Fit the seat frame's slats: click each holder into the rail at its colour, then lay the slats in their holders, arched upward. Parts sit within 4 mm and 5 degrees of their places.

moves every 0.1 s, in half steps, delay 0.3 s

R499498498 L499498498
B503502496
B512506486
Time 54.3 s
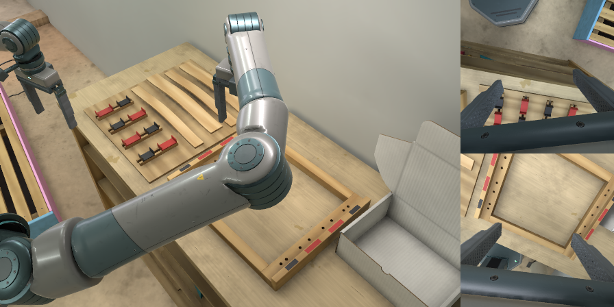C546 R499683447500600500585500448128e501629362 L361703486500600500415500552128e280649507

B523511472
B534516458
B542520449
B548522443
B549523440
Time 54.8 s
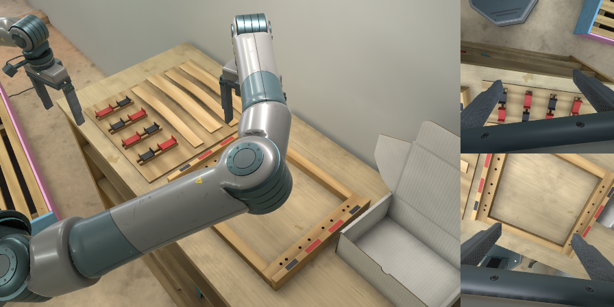C546 R506683443500600500581500441128e502629360 L372703493500600500419500559128e293649521

B547522441
B543520447
B536516456
B526512467
L496498495 B514507481
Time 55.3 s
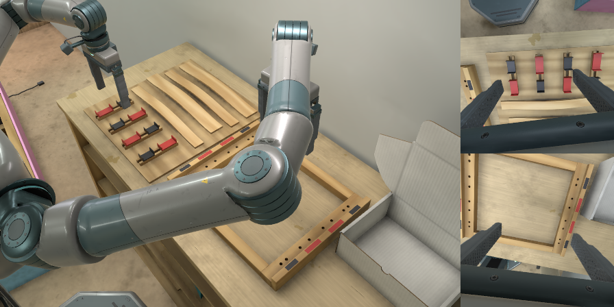C546 R526683435500600500567500426128e504629353 L405704512500600500433500574128e333649555

hold
hold
hold
hold
hold
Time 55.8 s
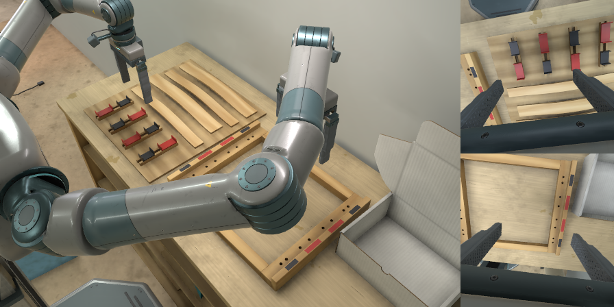C546 R531683430500600500562500421128e504629350 L415703515500600500438500579128e347649563

hold
hold
hold
hold
hold
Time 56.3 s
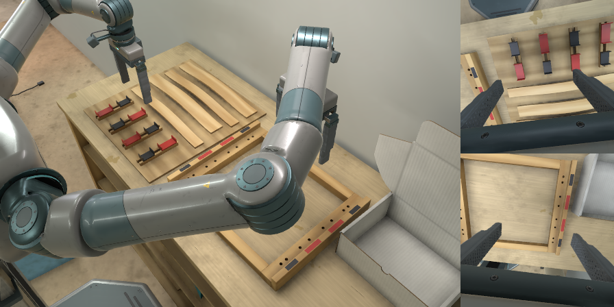C546 R532684431500600500562500421128e504629351 L416704516500600500438500579128e347649563

hold
R481508515500506500460 L491506507500492500460
R461516531500514500460 L480512513500482500460
R432528553500524500460 L467522523500470500463
R413536568500532500468 L458528531500462500500
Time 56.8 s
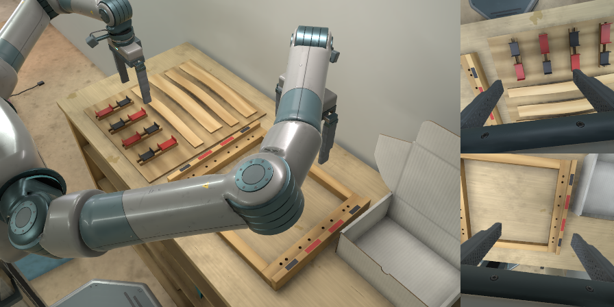C546 R531684431500600500561500421110e504629351 L415704516500600500438500578107e346649563

R399542579500538500500e503494562 L453532537500456500500
R396546584500540500500e500490571 L450534540500454500500
R394548586500540500500e498490578 L450534540500452500500
R395548583501540502500e497496584 L450536540500452500500
R395548583501540502500e494496589 L451536538500452500500
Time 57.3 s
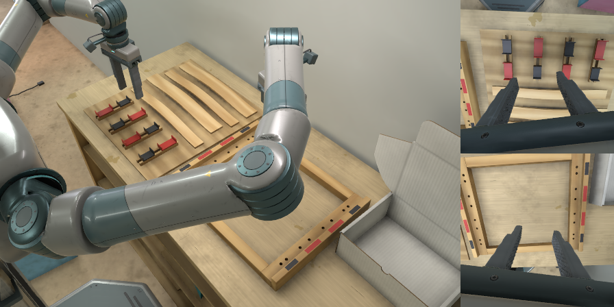C546 R515691445500600500543500410056e504628360 L408709522500600500420500560070e336653565

R395548583501540502500 L451534538500452500500
R396548584502540499500 L451534538502452499500
R396548584502540499500 L451534538500452500500
R396548584501540502500e477500607 L451536538500452500500
R395548583501540502500 L451534538500452500500
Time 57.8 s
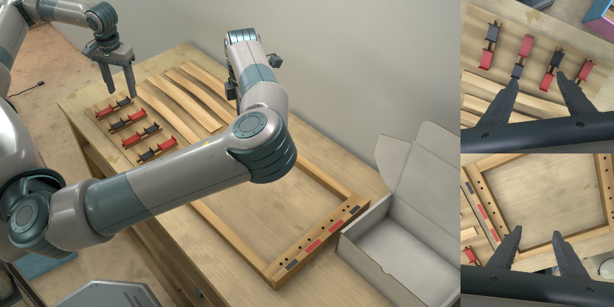C546 R494701462500600500516500401056e503627378 L398717530500600500404500529070e321657565

R395546583501542502500 L453534537501452502500
R396546582502542499500 L453534537503452500500
R397548583503540500500 L452534535501452502500
R397548583503540500500e451514615 L450536537500452500500
R396548584501540502500e445514612 L452534535500452500500
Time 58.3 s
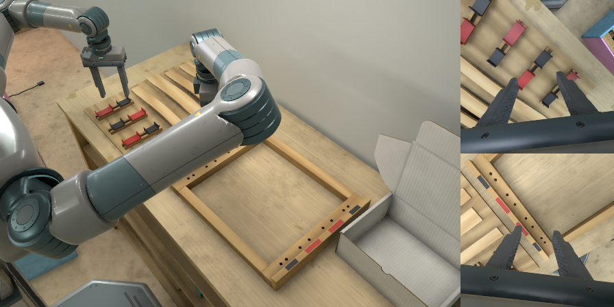C546 R473711480500600499487499401056e497626400 L388724538500600500400500496070e308662564

R395546583501540502500 L453534537502452499500
R396548582500540500500 L453534537502452499500
R396548582502540499500 L453534537500452500500
R397548583502540499500 L454532536500456500500
R397546583503540500500 L458530531500460500500
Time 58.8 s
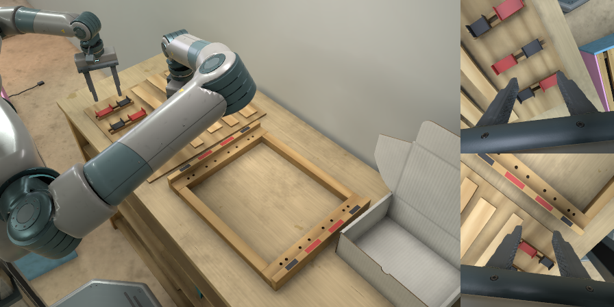C546 R452721498500600499460499408056e486629423 L379732547500600500407500463070e295665560

R397548583503540500500e411534598 L467522526503468500500
R399546582503540500500 L475516517501476502500
R402544577503538500500
R410540570503534500500 L494502502500494500500
R429532556502526499500
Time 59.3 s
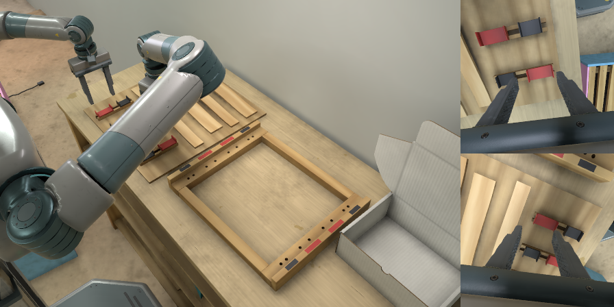C546 R432731515500600499436499423056e469635444 L371738553500600500420500439070e286666557

R450522540502520499500
R470512521
R486504508
hold
hold
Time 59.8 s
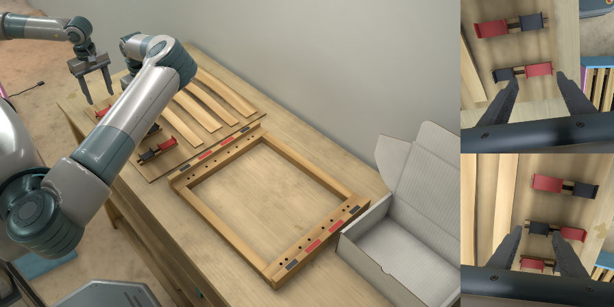C546 R418738526500600499423500437056e455642455 L370739554500600500422500437070e286666556

R499498498
hold
hold
hold
R501496494 L499496496
L501494494
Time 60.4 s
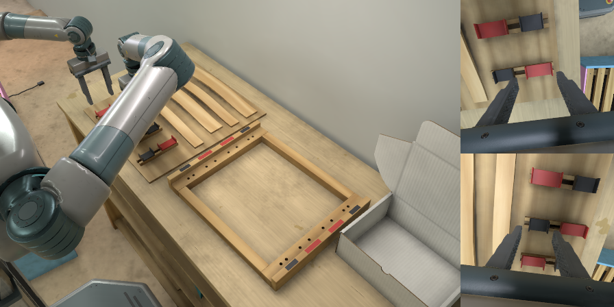C546 R417738527500600500422500437056e455642456 L370739554500600500422500437070e286666556

hold
R499496496 L499496496
hold
hold
R496516495 L498518494
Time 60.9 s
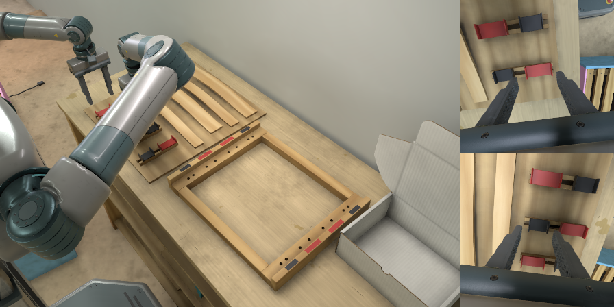C546 R417738527500600500422500437056e455642456 L370738553500600500422500437070e286666556

R495538494 L497538492502498499500
R492560493 L497558492
R495568494 L497566492e504510502
R496562495e503556508 L499562496
R500548497e508556504 L499548496
R500530497 L499528496
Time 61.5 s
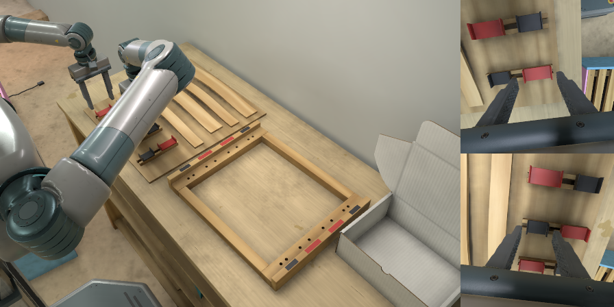C546 R416746526500600500422500437056e455646457 L370746553500600500423500437070e286668556

hold
hold
L499500498
hold
R500498497501500502460 L500498497500500500460
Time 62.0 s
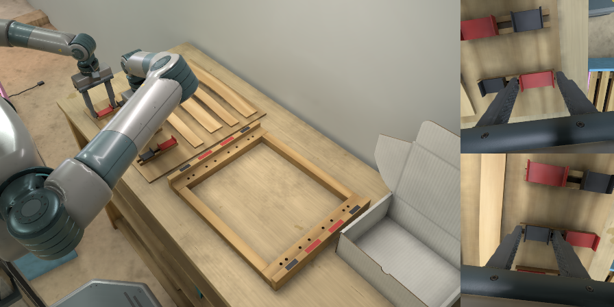C546 R416753526500600500422500437056e456653457 L370753553500600500423500437070e286669557

R500498497501500502460 L500498497500500500460
R499498496500500500460 L500498497500500500460
L500498497500500500490
L500498497500500500490
R500498497502500499460 L500498497500500500490
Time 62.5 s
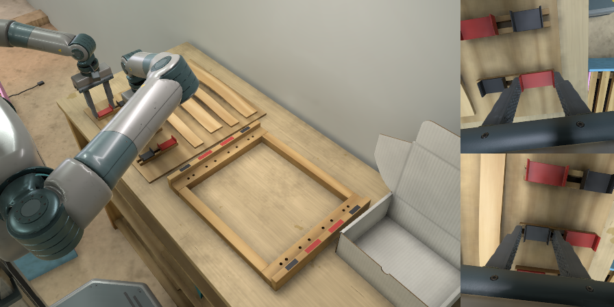C546 R416753526500600500422500437056e456653457 L370753553500600500423500437059e286669557

R500498497503500500490
R500498497501500502490
R500484497500500500490 L500486497
R499460498 L500464497
R503426495 L500438497
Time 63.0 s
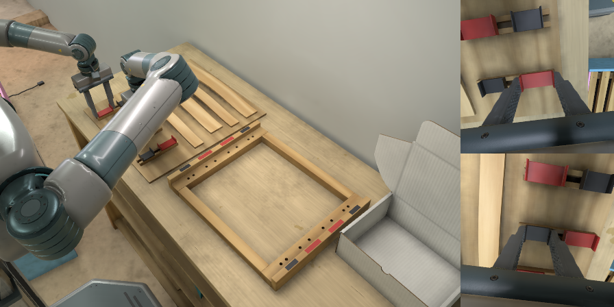C546 R416753526500600500422500437043e456653457 L370753553500600500423500437059e286669557

R511396489 L501420494
R534388476 L507414489
R565402457 L519414482
R593432440 L538426470
R612464429 L559440456
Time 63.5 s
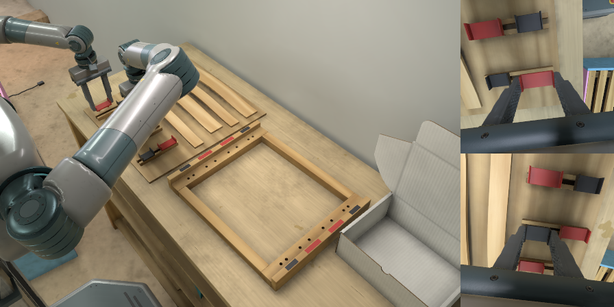C546 R418739525500600501422501437043e458644454 L370742552501600500423501437059e285667556

R620484426 L583460440
R622494422 L603476427
R623498421e581492416 L614488415e645486536
R622498419e576494412 L619496412500498500500e659486530
R622498419e572498410 L620498410e664486521
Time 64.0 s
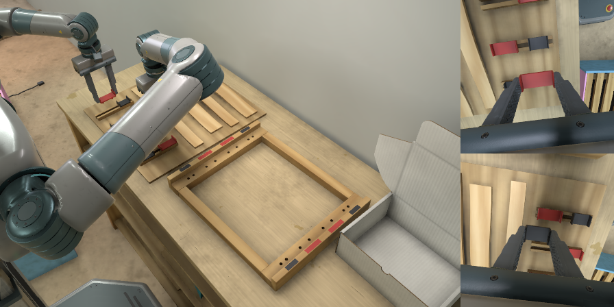C546 R439730512500600501422500437043e476637439 L383731544500600500423500437059e300665562

R623496421500498500500e568500408 L622498409
R623498421 L622496409
R623498421 L622498409
R623498421 L623498411
R623498421 L623498411
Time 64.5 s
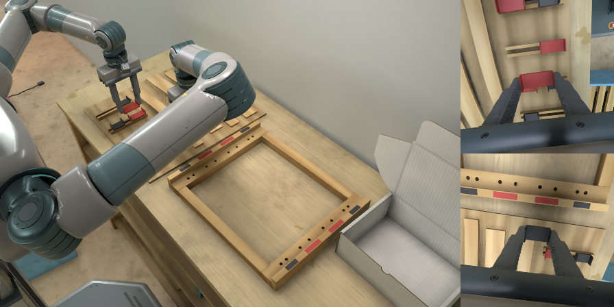C546 R465730497500600501423500436043e491636419 L407731526500600500423500436059e333662566

R623498421 L622498409e656500462
R622498422 L622498409e651496453
R622498422 L622498409500498497500
R622498422e528514422 L622498409
R623498421499498498500e525516425 L622498409
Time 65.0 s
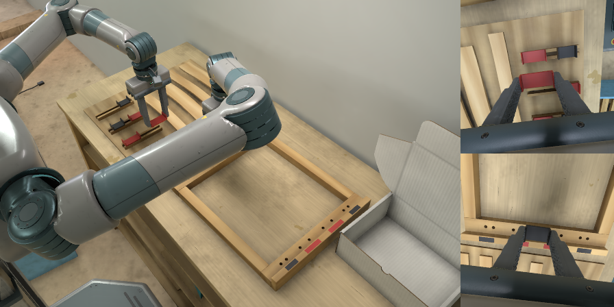C546 R490730481500600501423500436043e501638400 L432731509499600500423500436059e365662560

R623498421e521516430 L623498411
R622498422e518518435 L619500415
R622498422e516520442 L612502419500498500500
R620498423500500500500e513522449 L591512434
R622498425 L559524456
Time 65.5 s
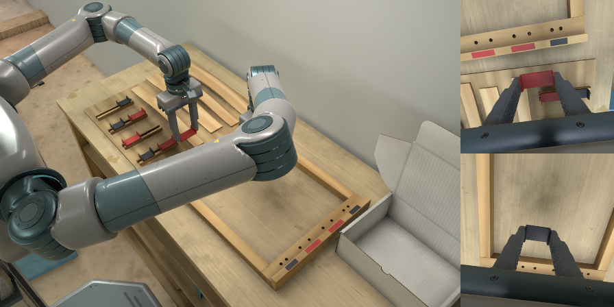C546 R515730466500600500424500436043e507640383 L457731491500600500424500435059e393661545

R622498425 L530526477500500497500
R620498426 L509518493
R619496425
R620496423
R617500426 L497500500
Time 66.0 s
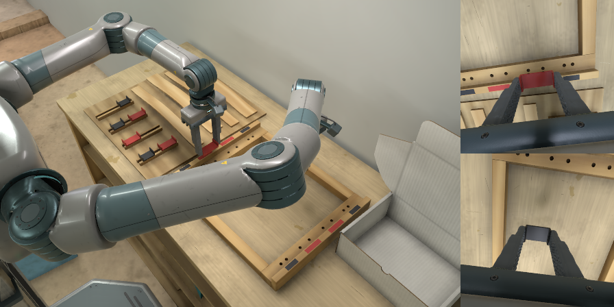C546 R541731450499600501424499435043e509645372 L470735481500600501424500435059e405664535

R611504431
R588512444499498498500
R557522463
R528524481
Re500512516
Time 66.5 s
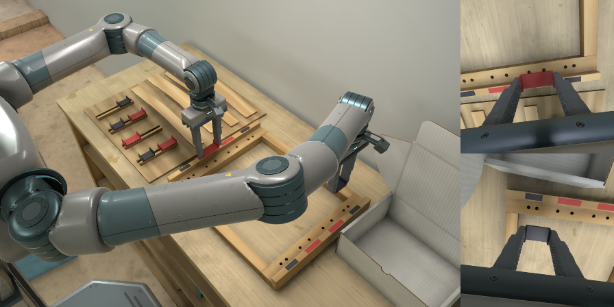C546 R564731435499600501424499435043e510651370 L470735481500600501424500435059e405664535

hold
hold
R496498501
hold
hold
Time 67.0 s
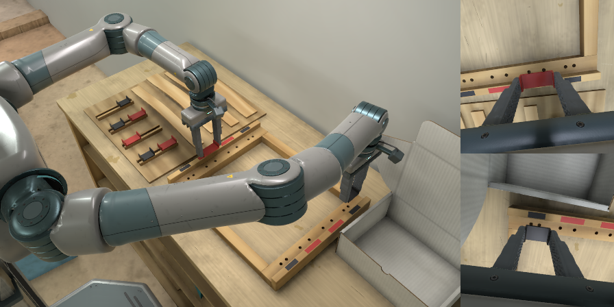C546 R568735433499600500424500435043e510652371 L470735481500600500424500435059e405664535

hold
R494496502 L496498501
R492496503 L494498502
hold
L495498504
hold
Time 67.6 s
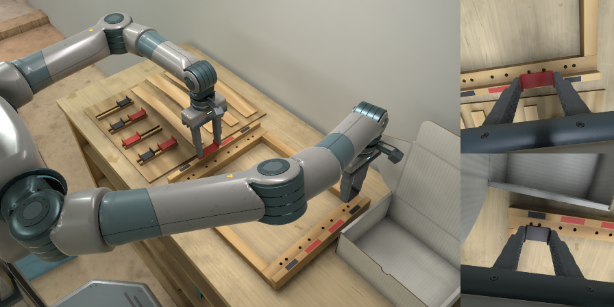C546 R568735433499600500424500435043e510653371 L470735481500600500424500435059e405664535

hold
hold
R496520501 L498522501
R498544504500500497500 L498546501
R499562506 L498564504
R501564504 L500564503499500498500
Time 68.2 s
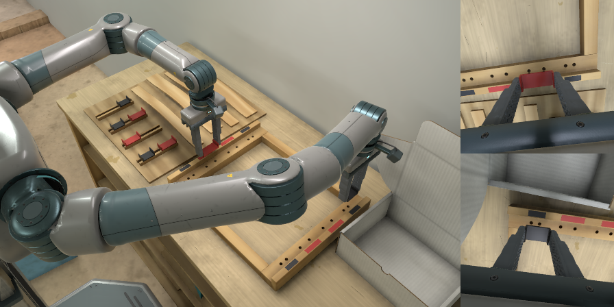C546 R568735434499600500424500435043e510653371 L470735482500600500424500435059e404664536

R500550503 L500550503
R498536501 L497536502
R497524500 L496524501
R497518500 L497520500
L497512500
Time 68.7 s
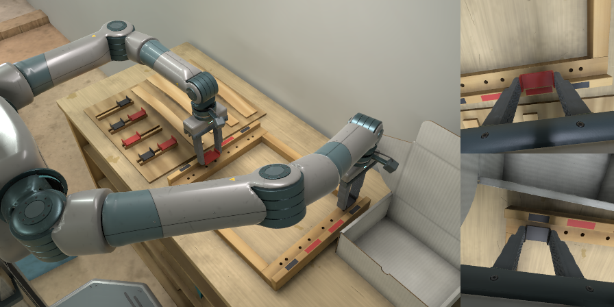C546 R568747434500600500424500435043e511659373 L470747482500600500424500435059e404672536

hold
L497506500
hold
hold
R497514500 L497514500
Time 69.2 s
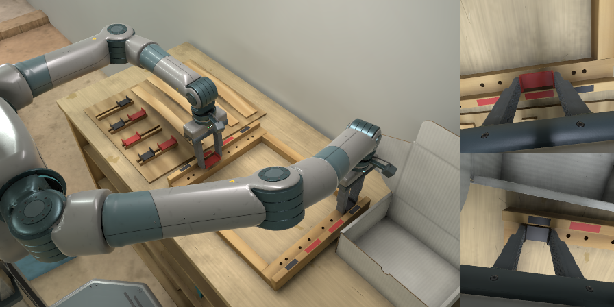C546 R568749434501600501424501435043e511660374 L470749482501600500424501435059e404673536

R497522500 L497522500
R497530500 L497530500
R496532498 L497534500
R496534498
hold
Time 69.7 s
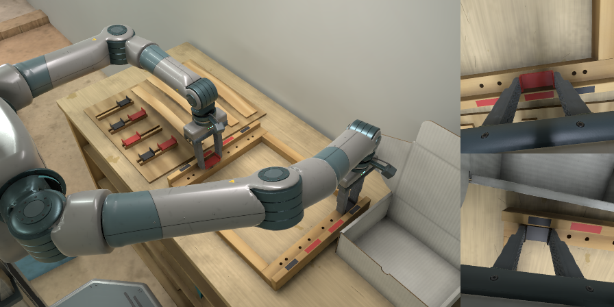C546 R568750434501600501424501435043e511661374 L470750482501600500424501435059e404674535

L498526501
hold
hold
R497512500 L498512501
R497502500498500501513 L498502501498500501513
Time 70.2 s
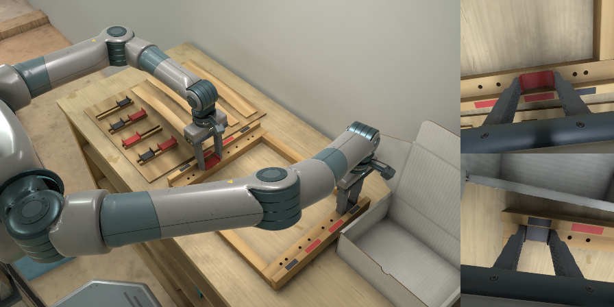C546 R568751434501600501424501435043e511662375 L470751482500600500424500435059e405675535

R496498498 L498500501
hold
hold
R493488498
hold
R496492501 L497492500
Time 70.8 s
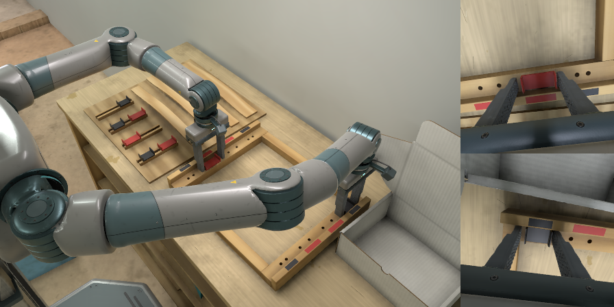C546 R569752435500600500424500435056e511662374 L471752483500600500424499435072e404675535

R497474502 L498472501
R494446502 L496444501
R485410507e496452498 L483410508
R467392513e495436497 L465392517
R435406531e495438497 L433408535
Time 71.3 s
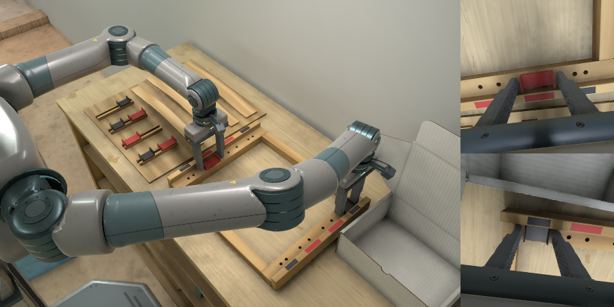C546 R568749434500600500424500435056e511660373 L470749482500600499424499435072e404672536

R405438547500500500514 L404440555500502500484
R383470559 L382472570
R374486566 L373490574
R369494567498502501500 L370496574
R369496567 L368498575501502502500e372498567
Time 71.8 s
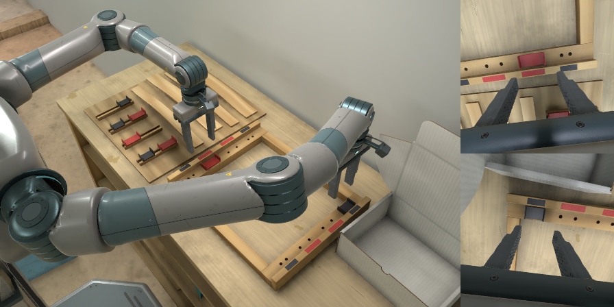C546 R558733440501600500424501435070e510648370 L460733489500600500424500435058e392663546

R368498565 L368500575e365498561
R368498565501502502500e492482545 L368500575e357496551
R368500565e488484550 L367502574
R369498567 L370498574498502501500
R368498565 L368498575
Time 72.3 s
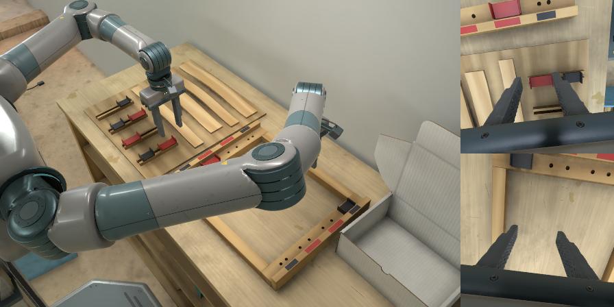C546 R532732454501600499424501436070e508643375 L434732504501600500423501436056e366663560

R368498565 L368500575
R369498567 L370498574501502502500
R371500566 L372500573e338500498
R370500564 L379508567501502502500
R371500563500502500500e466486590 L392518560
